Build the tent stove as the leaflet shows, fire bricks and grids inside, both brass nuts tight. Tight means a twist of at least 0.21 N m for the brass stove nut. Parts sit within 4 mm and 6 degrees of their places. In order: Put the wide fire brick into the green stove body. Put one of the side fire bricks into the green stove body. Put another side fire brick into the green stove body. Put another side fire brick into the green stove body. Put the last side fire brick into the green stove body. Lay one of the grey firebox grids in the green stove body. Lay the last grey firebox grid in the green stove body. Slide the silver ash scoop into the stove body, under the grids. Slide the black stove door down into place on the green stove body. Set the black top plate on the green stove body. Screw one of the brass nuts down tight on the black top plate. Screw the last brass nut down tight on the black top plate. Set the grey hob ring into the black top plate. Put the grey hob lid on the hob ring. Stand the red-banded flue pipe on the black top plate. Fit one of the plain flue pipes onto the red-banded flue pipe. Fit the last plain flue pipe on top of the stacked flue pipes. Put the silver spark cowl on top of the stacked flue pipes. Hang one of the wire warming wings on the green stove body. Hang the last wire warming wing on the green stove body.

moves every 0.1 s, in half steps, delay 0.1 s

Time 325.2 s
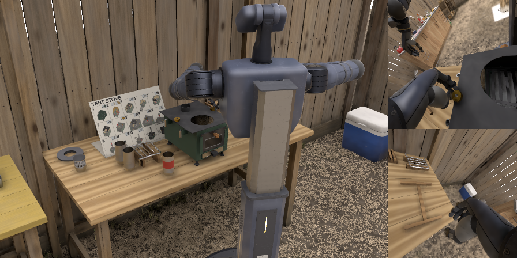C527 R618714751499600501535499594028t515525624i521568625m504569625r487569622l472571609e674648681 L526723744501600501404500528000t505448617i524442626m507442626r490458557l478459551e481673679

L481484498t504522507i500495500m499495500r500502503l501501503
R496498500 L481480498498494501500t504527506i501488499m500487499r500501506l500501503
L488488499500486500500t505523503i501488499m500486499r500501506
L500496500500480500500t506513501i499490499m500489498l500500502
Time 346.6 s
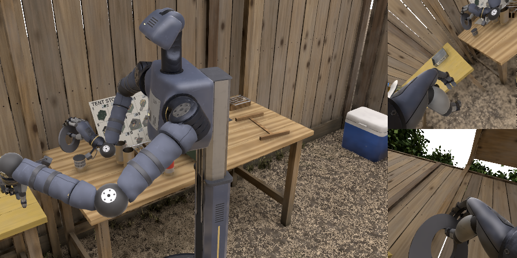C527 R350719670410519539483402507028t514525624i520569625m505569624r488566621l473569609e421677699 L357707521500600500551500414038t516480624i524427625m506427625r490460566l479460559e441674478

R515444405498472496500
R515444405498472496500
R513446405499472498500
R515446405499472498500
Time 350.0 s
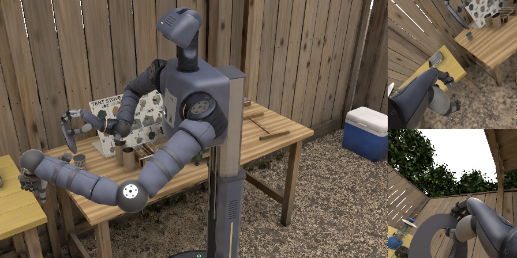C527 R376682604408528472473404493029t515525624i521569625m504569625r488566621l473569609e430681699 L373707527500600500551500414038t516480624i524427625m506427625r490460566l479460559e457674484

B443500501
B438500501
B435500500
B432500500
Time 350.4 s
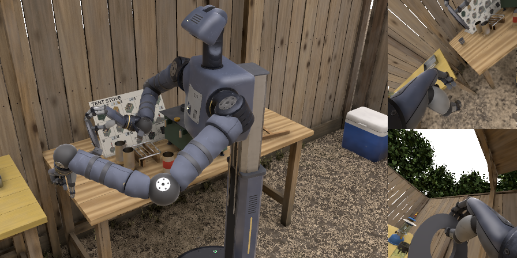C527 R398682613408528472473404493029t515525624i521569625m504569625r488566621l473569609e453681708 L396707536500600500551500414038t516480624i524427625m506427625r490460566l479460559e480674493

B430500500
B428500501
B427500501
B427500501
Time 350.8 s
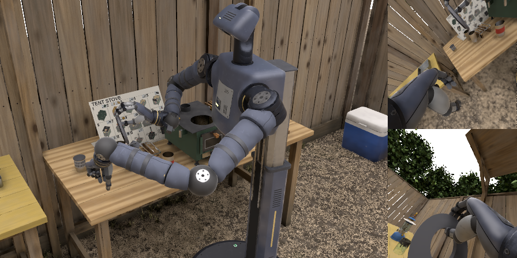C527 R427682624408528472473404493029t514525624i521569625m504569625r488566621l473569609e481681719 L424707547500600500551500414038t516480624i524427625m506427625r490460566l479460559e508674504

B429500500
R503496501 B430500500
B432500500
B435500500
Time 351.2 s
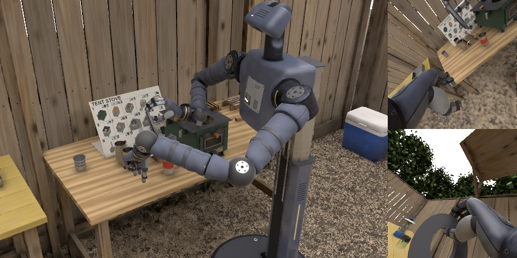C527 R456682635408528472473404493029t515525624i521569625m504569625r488566621l473569609e510681731 L453707558499600500551500414038t516480624i524427625m506427625r490460566l479460559e538674515

B440500500
B444500500
B448500501
B454500501
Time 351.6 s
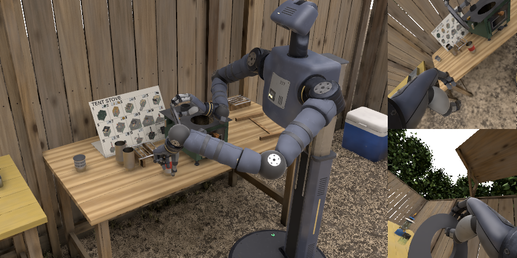C527 R481682645408528472473404493029t515525624i521569625m504569625r488566621l473569609e535681741 L478706568499600499551500414038t516480624i524427625m506427625r490460566l479460559e562674525

B460500500
B466500500
Rt505539484r499497499 B473500500
B481500500
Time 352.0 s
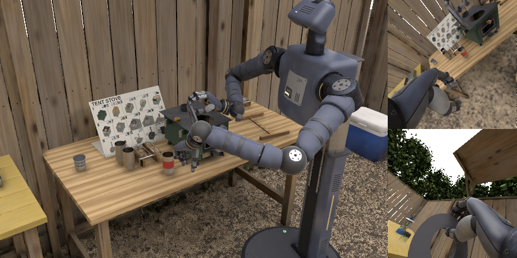C527 R498682652408528472473404493029t515525624i521569625m504569625r488566621l473569609e551681747 L495706574499600499551500414038t516480624i524427625m506427625r490460566l479460559e579674532

B488500500
Rt504540483i500485496r500498500 B494500499
B499500493
Rr501499500 B501500480
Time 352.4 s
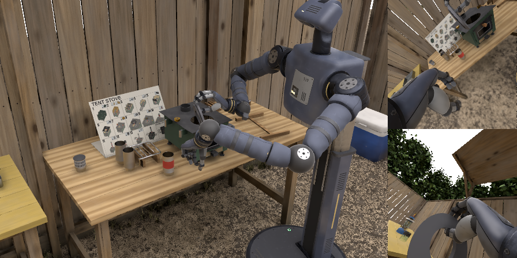C527 R503682654408528472473404493029t515525625i521569625m504569625r487565621l473569609e557681749 L501707577499600499551500414038t516480624i524427625m506427625r490460566l479460559e585674534

Rt504539483r500501500 L501500502 B500500463
R503496505 L501498506 B500500449
R506494508500502500500t503539483r500499500 B500500438
Rr501497499 B500500432
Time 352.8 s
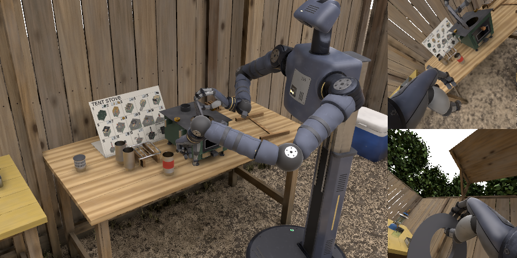C527 R504682666406528481473404496029t516526625i522570625m504569625r487566621l473569609e567681756 L494707589500600500543500410038t516480624i524427625m506427625r490460566l479460559e574675539

B500500428
R504496498 B500500429
L502498499 B500500433
B500500440
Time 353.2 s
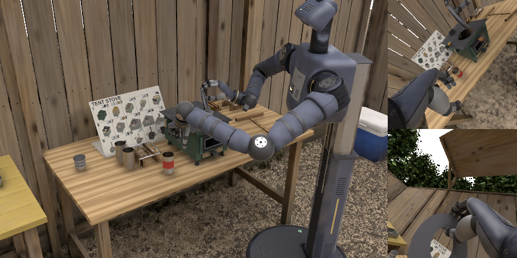C527 R512682693404528502472404502029t515526624i522569625m504569625r487566621l473569609e592681768 L486707621500600500523500403038t516480624i524427625m506427625r490460566l479460559e553674554

B500500450
L503500496 B500500464
R502494495 L502500495 B500500479
R501494493 L501500493
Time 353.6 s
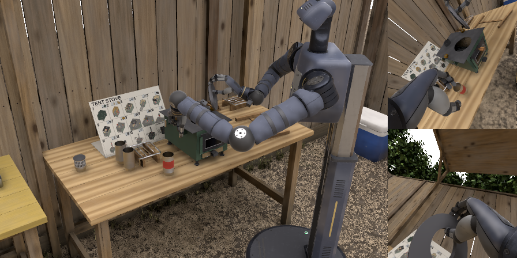C527 R521682712405528517473404506029t515526624i522569625m504569625r487566621l473569609e612681773 L484707644499600500507500400038t516480624i524427625m506427625r490460566l479460559e540674568

R498494492 L501498493
R500496496
hold
hold
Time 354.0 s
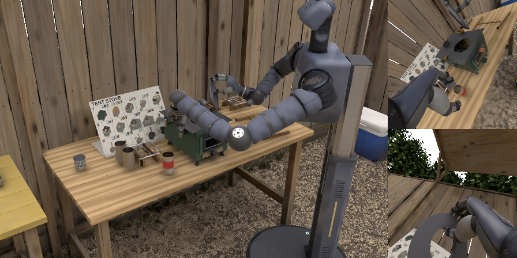C527 R521682712406528518473404506029t515526624i522569625m504569625r487566621l473569609e613681773 L484707645499600500506500400038t516480624i524427625m506427625r490460566l479460559e540674569

hold
hold
L501500497
hold
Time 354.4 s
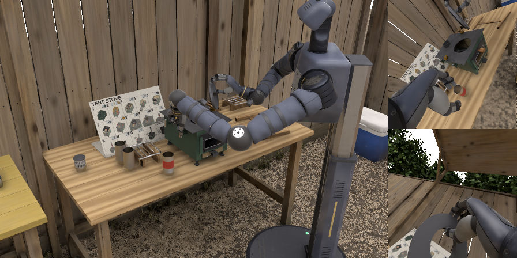C527 R521682713406528518473404506029t515526624i522569625m504569625r487566621l473569609e613681773 L484707645499600500506500400038t516480624i524427625m506427625r490460566l479460559e540674569

hold
R502510499
R500526500500498500500
R497540499501496497500
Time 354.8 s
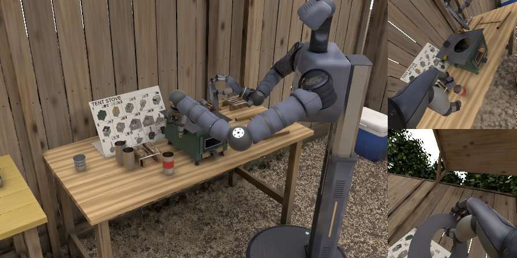C527 R521684713406528518473404506029t515526624i522569625m504569625r487566621l473569609e613682772 L484707645499600500506500400038t516480624i524427625m506427625r490460566l479460559e540675569

R496542500501496497500
R497536499
R499524498500498500500
R502510499
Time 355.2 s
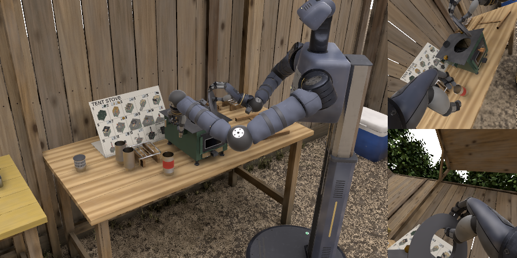C527 R520693713405529516472404505029t515526624i522569625m504569625r487566621l473569609e614684771 L484707645499600500506500400038t516480624i524427625m506427625r490460566l479460559e540675569

hold
R504496498
hold
R502498499
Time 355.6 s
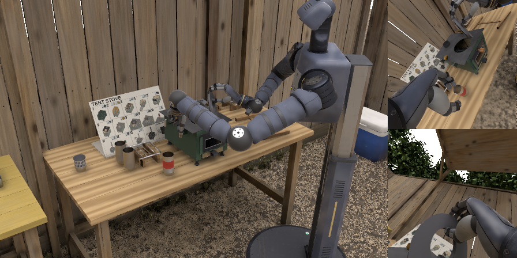C527 R520694713405529515472404505029t515526624i522569625m504569625r487566621l473569609e614684771 L484707645499600500506500400038t516480624i524427625m506427625r490460566l479460559e540675569

R500506500500500496500
R498514501501500493500
R496520500499500494500
R494520501498500492500
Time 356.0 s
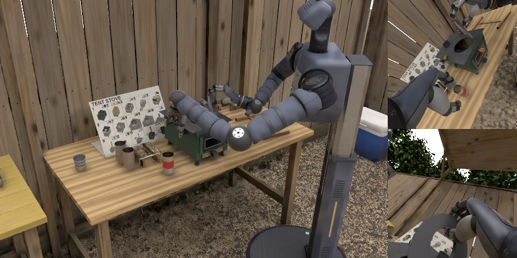C527 R519697713406531515469405505029t515526624i522569625m504569625r487566621l473569609e614685771 L484707645499600500506500400038t516480624i524427625m506427625r490460566l479460559e540675569

R487512502497500484500
R481504502496500478500
R475504503494500469500e483480510
R471506505494500463500
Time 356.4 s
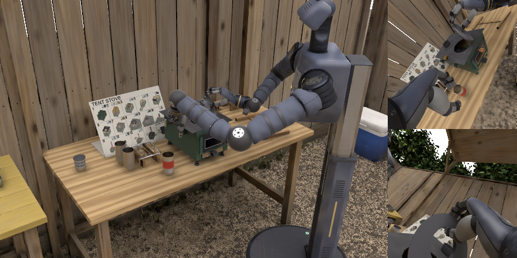C527 R516701713411544514457410507029t515526624i522570625m504569625r487566621l473569609e613684771 L484707645499600500506500400038t516480624i524427625m506427625r490460566l479460559e540675569

R469508506494498463500
R469514506494498463500
R471514505494500463500
R475516503493500461500
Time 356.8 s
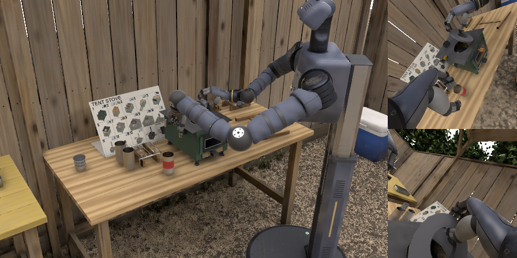C527 R509705715426567511434426511029t515526624i522570625m504570625r487566621l473569609e608680772 L484707645499600500506500400038t516480624i524427625m506427625r490460566l479460559e540674569

R475518503493500461500
R476518505494500463500
R478518504494500463500e462482500
R479522503494500463500e460482499
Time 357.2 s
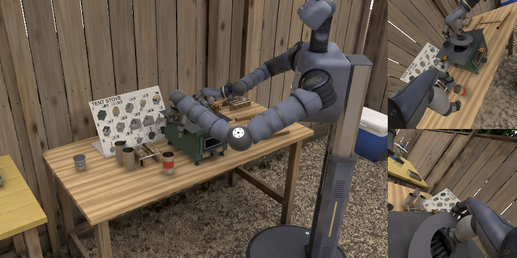C527 R504710716448585507416447514029t515527624i522570625m504570625r487566621l473569609e602678772 L484707645499600500506500400038t516480624i524427625m506427625r490460566l479460559e540674569

R481522502494498463500e462486494
R481524502494498463500i499483495r500496499e463490491
R486524502494500463500e464492488
R489524501493500466500e465492488
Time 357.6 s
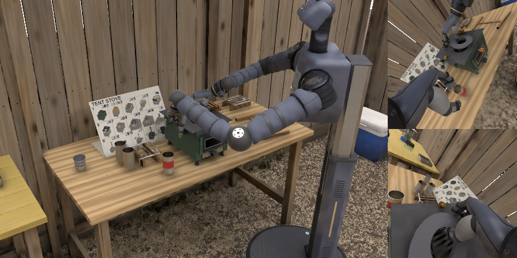C527 R500717716473596503405473515029t515528624i521571625m504571625r487567622l473569609e593675771 L484707645499600500506500400038t516480624i524427625m506427625r490460566l479460559e540675569

R493522499494500469500e470496488
R495520498496500473500t503536484i499481495m501490497r501494498e473498489
R499516498497500479500e478498491
R501510497497500484500e486498493
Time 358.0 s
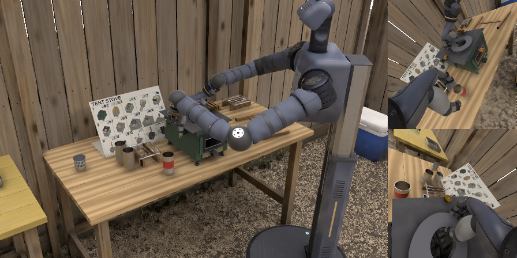C527 R498723716494600500401494515029t515528624i521572625m505572625r487567622l473569609e587675768 L484707645499600500506500400038t516480624i524427625m506427625r490460566l479460559e540675569

R504504498e492498497
Re497498499
hold
hold
